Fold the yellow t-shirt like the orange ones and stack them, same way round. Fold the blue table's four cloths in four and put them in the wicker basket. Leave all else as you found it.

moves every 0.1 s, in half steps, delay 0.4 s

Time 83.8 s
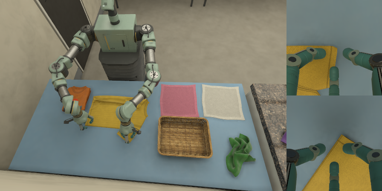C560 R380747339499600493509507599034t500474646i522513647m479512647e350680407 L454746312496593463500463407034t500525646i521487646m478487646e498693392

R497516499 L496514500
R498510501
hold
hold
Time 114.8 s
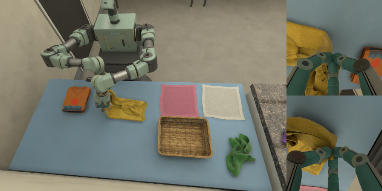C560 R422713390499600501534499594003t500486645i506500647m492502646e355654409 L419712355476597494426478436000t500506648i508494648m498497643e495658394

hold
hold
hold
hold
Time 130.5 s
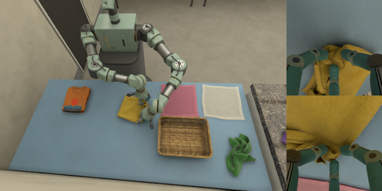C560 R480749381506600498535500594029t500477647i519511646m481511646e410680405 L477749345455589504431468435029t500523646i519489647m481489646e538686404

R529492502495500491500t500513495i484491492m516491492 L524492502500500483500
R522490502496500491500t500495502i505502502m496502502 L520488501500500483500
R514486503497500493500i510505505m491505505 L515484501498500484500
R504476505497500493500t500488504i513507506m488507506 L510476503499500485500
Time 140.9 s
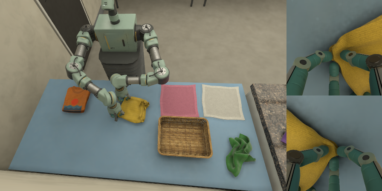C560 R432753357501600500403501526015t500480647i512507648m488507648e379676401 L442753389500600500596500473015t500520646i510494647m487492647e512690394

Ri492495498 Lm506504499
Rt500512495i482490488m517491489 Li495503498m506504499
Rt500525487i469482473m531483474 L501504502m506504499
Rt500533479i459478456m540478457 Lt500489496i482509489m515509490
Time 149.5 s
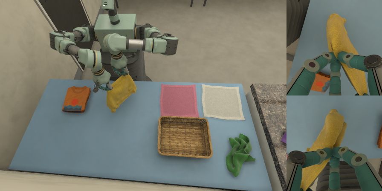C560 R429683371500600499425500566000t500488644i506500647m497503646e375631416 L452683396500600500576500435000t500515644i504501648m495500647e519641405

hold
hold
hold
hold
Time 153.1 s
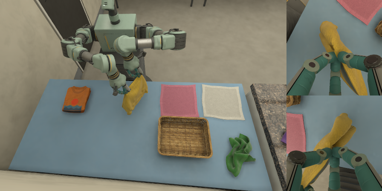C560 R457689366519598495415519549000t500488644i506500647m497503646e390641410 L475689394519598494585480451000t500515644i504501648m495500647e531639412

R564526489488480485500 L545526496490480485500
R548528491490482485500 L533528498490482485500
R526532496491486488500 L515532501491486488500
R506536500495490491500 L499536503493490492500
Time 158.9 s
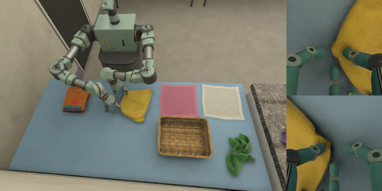C560 R431749367534593485416537540035t500475647i522513646m478513646e349682407 L441749399528596493592471473035t500525647i522487647m478487647e493682391

R557466474500520500500 L574464511502502512500
R575468466500520500500 L599468514502502512500
R586472461500520500500 L615472517502502512500
R592476459498520501500 L620478519504502509500
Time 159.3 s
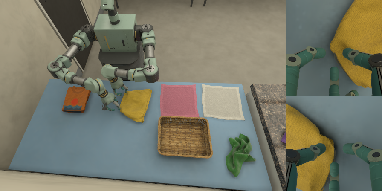C560 R431742367532593481421537549035t500475647i522513646m478513646e349678408 L442743400523597494593477471035t500525647i522487647m478487647e497679391

R588482461498520501500 L611484518504504509500
R580488463498520501500 L603490517504504509500
R571494467500520500500 L589494516504502509500
R563498470500520500500 L582498514502502510500
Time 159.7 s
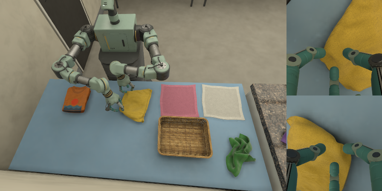C560 R441738362530593478427537557035t500475647i522513646m478513646e360675404 L455738401516599496594484470035t500525647i522487647m478487647e515678394

R559502474498518501500 L574502515503502507500
R555504475498516501500 L571504514503502507500
R551506477498516501500 L565506514503502507500
R547506478499514498500 L560508512503502507500
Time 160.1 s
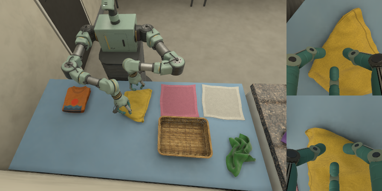C560 R455736355527593475434537565035t500475647i522513646m478513646e376674401 L472736403510599497594490468035t500525647i522487647m478487647e536678402

R542508480499514498500 L554508512500502506500
R538508481499512498500 L547508510502502506500
R533510485498512501500 L540508511
R527508488 L533508509501500504500
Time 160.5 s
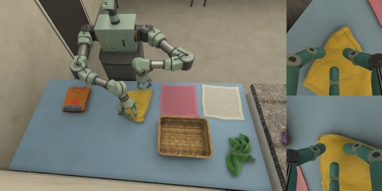C560 R464737350524593472440537571035t500475647i522513646m478513646e388675401 L484737405505600499594495467035t500525647i522487647m478487647e550679412

R517506494498506501500 L524506506
hold
hold
hold
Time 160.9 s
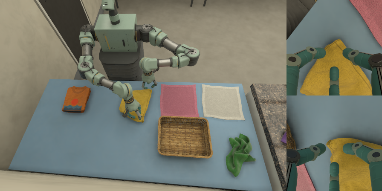C560 R471738346522593471445537575035t500475647i522513646m478513646e398677402 L492738407501600500594499466035t500525647i522487647m478487647e559681421

L496496501500500500500
hold
R499496503500502500500 L499498503500504500500
R499496503500504500500 L498498501500510500500
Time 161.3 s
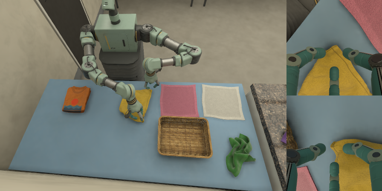C560 R473739345521593470447537576035t500475647i522513646m478513646e402678403 L495740407500600500594500466035t500525647i522487647m478487647e562682424

R496496501500508500500 L498498501500516500500
R496498500500512500500 L496498501500522500500
R494498500500514500500 L496498501500528500500
R496500500500516500500 L494500502500532500500
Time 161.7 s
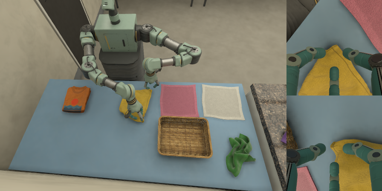C560 R473740345521593470447537577035t500475647i522513646m478513646e402678403 L495740407500600500594500465035t500525647i522487647m478487647e562682424

R496500500500516500500 L496500500500534500500
R496502500500518500500 L494502500500538500500
R494502500498520501500 L496502500498540501500
R494502500497522499500 L494504500498544501500
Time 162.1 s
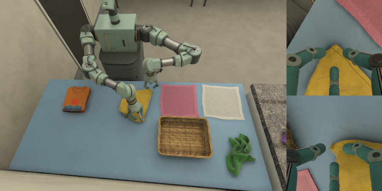C560 R472740345519593468452537580035t500475647i522513646m478513646e403678403 L495740407500600500589500454035t500525647i522487647m478487647e562681424

R493504498497522499500 L496504500500544500500
R493506498500522500500 L496506500500546500500
R493508498500524500500 L496506500500548500500
R494508500500524500500 L494508500500550500500
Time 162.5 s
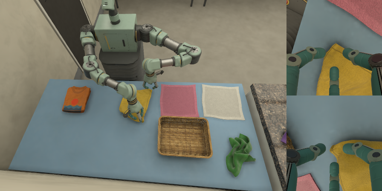C560 R472740344516593467460537584035t500475647i522513646m478513646e404678403 L494740407500600500577500436035t500525647i522487647m478487647e562681424

R496508500500524500500 L496508500500550500500
R496508500500524500500 L494510500500552500500
R496510500500526500500 L496510500498552501500
R494510500500526500500 L496510500500552500500
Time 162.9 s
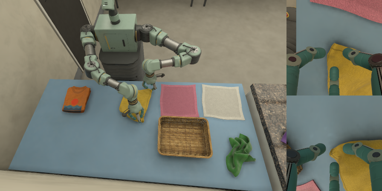C560 R471742343511593464472537588035t500475647i522513646m478513646e405678403 L494742406500600500559500419035t500525647i522487647m478487647e561681423

R496510501500522500500 L496510500500544500500
R496510500500516500500 L496512500500534500500
R496512500 L496514501500524500500
R496514500 L496516501
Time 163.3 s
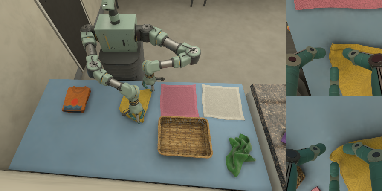C560 R470744343507593463484537591035t500475647i522513646m478513646e408679404 L493744406500600500533500406035t500525647i522487647m478487647e561680423

R496514500 L496516501500508500500
R496514501 L496516500500506500500
R496514501 L498516501
R496514501 L498516501500504500500
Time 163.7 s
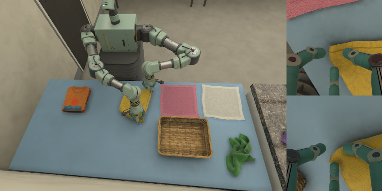C560 R470746342503593463492537593035t500475647i522513646m478513646e411681405 L493746406500600500515501401035t500525647i522487647m478487647e560681422

R496514501 L498516501498504501500
R496512501 L498516501498504501500
R496510501 L498514501
R496508501 L498512501500504500500e497500497
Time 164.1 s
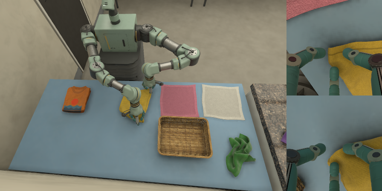C560 R470749342503593463492537593035t500475647i522513646m478513646e411683405 L493749405500600501511501401035t500525647i522487647m478487647e560682422

R497506503 L498508501
hold
hold
hold
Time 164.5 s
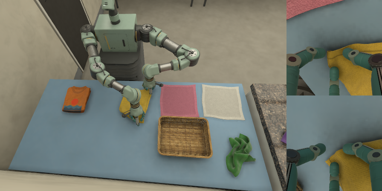C560 R470751341503593463492537593035t500475647i522513646m478513646e412684405 L493752405499600500509500400035t500525647i522487647m478487647e560684422

hold
hold
L497498503
R495496504 L494498502
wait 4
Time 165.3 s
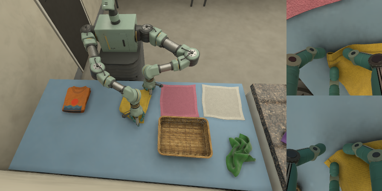C560 R470752341503593463492537593035t500475647i522513646m478513646e412685405 L493753405499600500508500400035t500525647i522487647m478487647e560683422

hold
R499498503 L499498503
R499500503 L499500503
R499504503 L499502503
R497504503 L499504503
R497504503 L499504503
R497504503 L499504503
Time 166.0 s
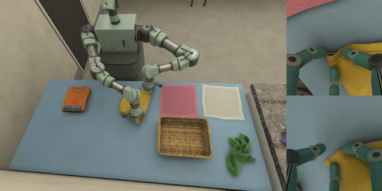C560 R469752341503593463492537593035t500475647i522513646m478513646e411685405 L492753405499600500508500400035t500525647i522487647m478487647e559684421

L499504503
L499506503
Rm499501501
L499504503t500501500
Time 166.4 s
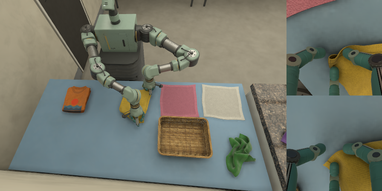C560 R469753341503593463492537593035t500475647i522513646m478513646e411686405 L492754405499600500508500400035t500525647i522487647m478487647e559684421

hold
hold
Rt500506500i496498501m503499501 Lt500496500i496502500m504503500
hold
Rt500506499i496498500m504499500 Lt500496500i496502500
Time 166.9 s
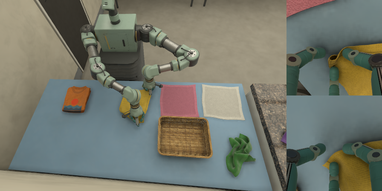C560 R469753342503593463492537593034t500475647i522512646m479512646e412686405 L492754405499600500508500400035t500525646i522487647m478487646e560684421

Rt500506500i495498500m504498501 Lt500496500i495502500m504502500
Rt500506500i495497500m504498501 Lt500496501i496502500
Ri495498500m504499500 Li496503500m503502501
Rt500506500i495497500m505498500 Lt500496501i496503500m503502501
Rt500506500i495497500m505498500 L500502504t500496500i496503500m504502500
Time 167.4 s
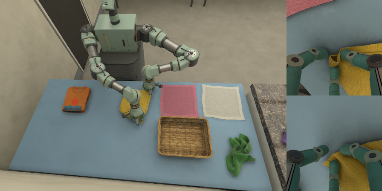C560 R469753341503593463492537593024t500481647i518510647m482510646e412686405 L492754405499600500508500400026t500521646i519489647m482490646e560684421

Rt500506500i495497500 Lt500495500i495503500m504502500
Rt500506499i495497499m504498500 Lt500495500i495503500m504502500
Rt500506499i494497499m504498500 Lt500496500i495503499m504502500
R497500503t500506500m505498500 Lt500496500i495503499m504502500
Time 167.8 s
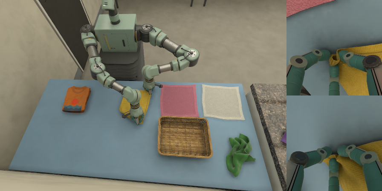C560 R469753341503593463492537593012t500488647i513507647m487507646e412686405 L492754405499600500508500400016t500516647i514492647m485492647e560684421

Ri495497500m505498500 Lt500496500i495503499m504503500
Rt500506499i494497499m506497499 Lt500497500i495503500m505503500
Ri493496499m502500499 Lt500500499i494503499m501500499
Rt500507497i493496496m507497497 Lt500500499i492504498
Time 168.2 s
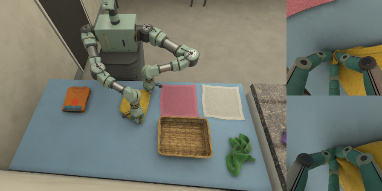C560 R469753342503593463492537593001t500494647i508505647m491505647e412686405 L492754405499600500508500400006t500510646i510495647m489494647e560684421

Rt500519488i477487483m523488484 L499504503t500495498i492504496m507504497
R499504503t500530478i466480467m535481469 Lt500482491i478512484m522512486
R499502503t500534473i460477458m540478460 Lt500472482i466519469m534519472
L499502503t500468476i461522459m538521463
Rm538479462
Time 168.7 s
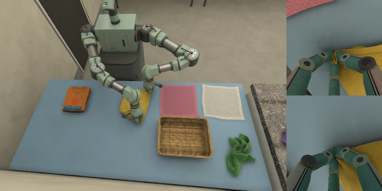C560 R469753342503593463492537592000t500496648i507504649m491504648e411686405 L492754405499600500508500400005t500511647i508496648m489494647e560684421

R500502504 Lt500469477i462522460
hold
L499502503
hold
L499504503
R500504504
hold
L499502503
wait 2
R500502504
L499504503
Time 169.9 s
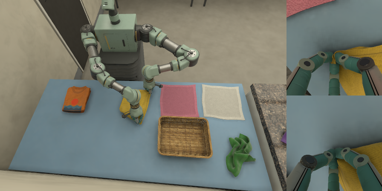C560 R469754341503593463492537592000t500497647i506504648m493503647e412686405 L492754405499600500508500400001t500508646i507496648m492496646e560684421

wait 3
R500490504 L497490503500504500500
R499478503501498497500 L495474504500508500500
R495462504503494497500 L491456504499514503500
R491448504505492496500 L487440505499518503500
R486440507505492496500 L481432505499522503500
R481438507505492496500 L476426505499526503500
R476436509506490493500i462476459 L468422506499528503500
R466434511506488493500 L460418507498530505500
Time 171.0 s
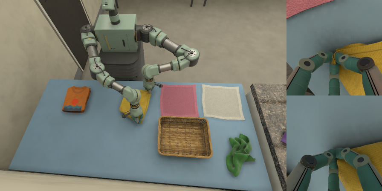C560 R469752341504593463491537593000t500497647i506505648m493503647e411685405 L492752405499600500505500400001t500508646i507496648m492496646e559683421

R454434513508488493500 L450418508498530505500
R446434516507488495500 L440420510498532505500
R440438516509488495500 L432424513498532505500
R438442517509488495500 L426430513498532505500
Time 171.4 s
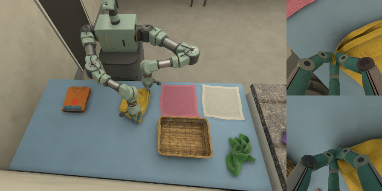C560 R467743342508594466488534593000t500497647i506505648m493503647e405679403 L488741405497600500492499400001t500508646i507496648m492496646e558677420

R432446517509488495500 L422436514498532505500e437456457
R430452518508488493500 L416442515498532505500e432458455
R428458519506488493500 L414452515500532504500e427466455
R428466519506488493500 L412460516500532504500e428472456
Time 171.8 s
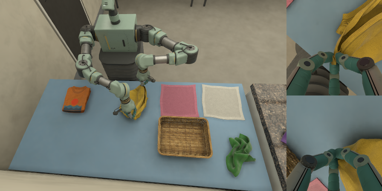C560 R460733344513595471483531593000t500497647i506505648m493503647e394672402 L480728406494600499475497403001t500508646i507496648m492496646e552670415

R430474518507488495500 L416470515500530504500
R434480516507490495500 L419476513498528505500
R440484516507492495500 L424482514498526505500
R444488515507492495500 L430486511498522505500
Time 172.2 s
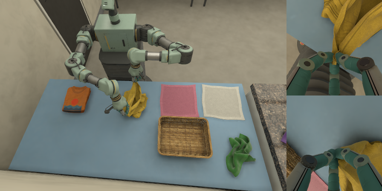C560 R450725347518595476478528593000t500497647i506505648m493503647e381667402 L467719408491600499458495409001t500508646i507496648m492496646e542663408

R449490513506492498500 L438488511500520504500
R457492510504494499500 L448492509500516504500
R471494509504496499500 L466496506
hold
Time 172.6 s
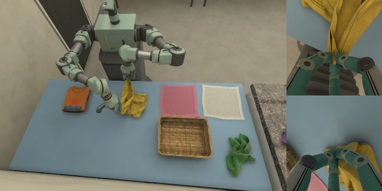C560 R439722349522595480473526593000t500497647i506505648m493503647e369666403 L454715410489599500444494417001t500508646i507496648m492496646e530659402

L495498504
hold
hold
hold
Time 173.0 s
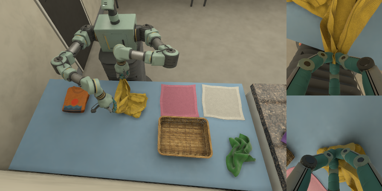C560 R432721351524596483470524592000t500497647i506505648m493503647e362666405 L445714412487599501437492423001t500508646i507496648m492496646e522659399

hold
R501498502
hold
hold
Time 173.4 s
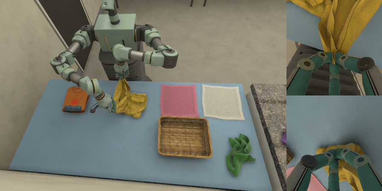C560 R431721351524596484470523592000t500497647i506505648m493503647e362666405 L445714412486599501437492423001t500508646i507496648m492496646e521659399

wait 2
R489498500498494501500 L487498505500504500500
R480498497496486501500 L475498507498508501500
R466498494497478503500 L459500511498514501500
R457500493498474505500 L451502512496516501500
R450500491498470505500 L441504514496518501500
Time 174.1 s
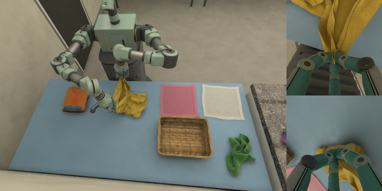C560 R432721351524596484470523592000t500497647i506505648m493503647e362666405 L445714412486599501437492423001t500508646i507496648m492496646e521659399

R447502490498466505500 L437508515496518501500
R443502489496462506500 L432510517496520501500
R438504489496460508500 L429514516497522503500
R436506490496458508500 L425516517497524503500
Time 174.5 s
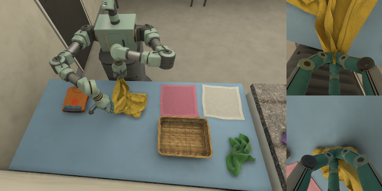C560 R428721350525596485461524589000t500497647i506505648m493503647e360666405 L440714413486599501432491427001t500508646i507496648m492496646e516658397

R432510489497456510500 L423520516495526504500
R432518489496454508500 L421526517495528504500
R430524490495452510500 L419532518495528504500
R431532492495450508500i464475460 L419540518495528504500
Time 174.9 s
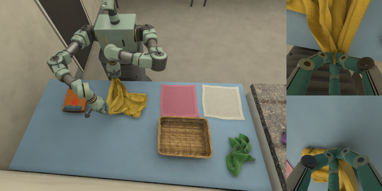C560 R419722348524596488443524579000t500497647i505505648m493503647e356666406 L430716415486599501425489435001t500508646i507496648m492496646e505659395

R431536494495450510500m538479462 L421544517495528504500
R434538495495450508500 L425546517495528504500
R437540496495450510500t500507495i489490492m513494493 L427548517495528504500
R441542497496450508500 L431550515495528504500
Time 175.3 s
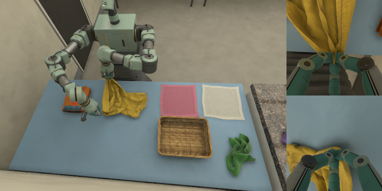C560 R409724346522597492427522565000t500497647i503506647m493504647e353666407 L419719417484599501417487445001t500508646i507496648m492496646e492661393

R444546498497452510500t500509494i487489490m515492491 L434552512495526504500
R451546499496454508500t500517489i478485483m523488484 L440554512495526504500
R455548500495456508500t500515490i480487484m521490485 L446556510495524504500
R462546501496458508500t500511493i485490489m516493490 L452554509495524504500
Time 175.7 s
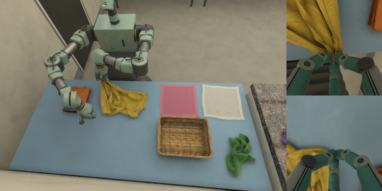C560 R397731345519598495410519539000t500497647i504506648m493503647e349669408 L404727420483598501409484460001t500508646i507496648m492496646e479665393

R465546503496462508500t500506496i490493494m510496494 L458554507495522504500
R472542504496466508500t500503498i495496497m505500497 L464550507497520503500
R476540505496468508500t500503498i495497497 L472548504496518501500
R482536504498472505500 L476542505496516501500
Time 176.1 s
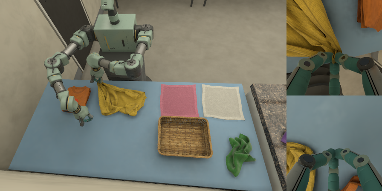C560 R388738344515599498402515514000t500495647i505505648m493503647e348672409 L394736421481598501405482474001t500508646i507496648m492496646e469670394

R487530505498476505500t500503498 L482536503496514501500
R493518505499484503500 L489522504
Ri495497497
Rt500503498 L501502502
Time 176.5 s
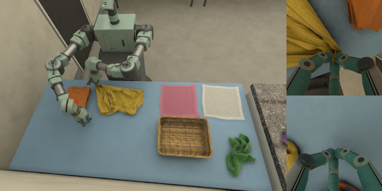C560 R382746344511599499401511494000t500494647i506505648m492503647e347675409 L387745422480598502403480486001t500508646i507495648m492496646e463676395

hold
hold
Rm505500498
Ri495497497
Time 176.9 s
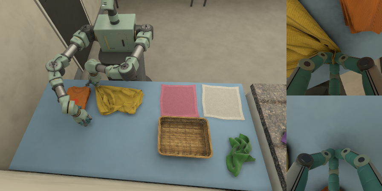C560 R380750345510600499402509483000t500494647i506505648m492503647e346677409 L385750423480598502402480492001t500508646i507495648m492496646e461679396

R503496503 L504496500
R505496502
hold
hold
Rt500502498
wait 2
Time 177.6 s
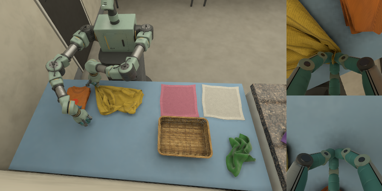C560 R380750345510600499402509483000t500494646i506505647m492504647e346678409 L385750422480598502402480492001t500508646i507495648m492496646e461679396

Ri495498497
hold
hold
hold
Rt500503499
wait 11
R504492505500506500500
R507486506500514500500t500496500i501501499m499503499
R510478509501522502500t500484500i512507500m489508500
R512472510501526502500t500477500i519511500m483512500
R515470511501532502500i518510500m484510501
R515468511501534502500i512506500
